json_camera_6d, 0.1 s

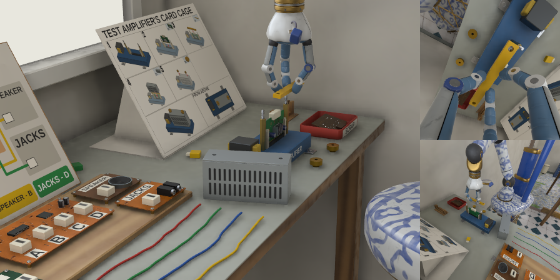R 159 -112 1418, 3 95 32, -88 -13 45, 27, tips 0 -15 149, 22 12 147, -21 12 147. Camera 503, -2 -95 -32
{"arm": {"position": [0.159, -0.112, 1.418], "rotation": [-0.467, 0.296, -0.833, -0.884, -0.128, 0.450], "gripper": 0.027, "thumb": [0.000, -0.015, 0.149], "index": [0.022, 0.012, 0.147], "middle": [-0.021, 0.012, 0.147]}}

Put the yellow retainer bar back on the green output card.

{"arm": {"position": [0.136, -0.113, 1.423], "rotation": [-0.468, 0.297, -0.833, -0.884, -0.136, 0.448], "gripper": 0.013, "thumb": [0.000, -0.007, 0.146], "index": [0.020, 0.006, 0.145], "middle": [-0.019, 0.006, 0.145]}}
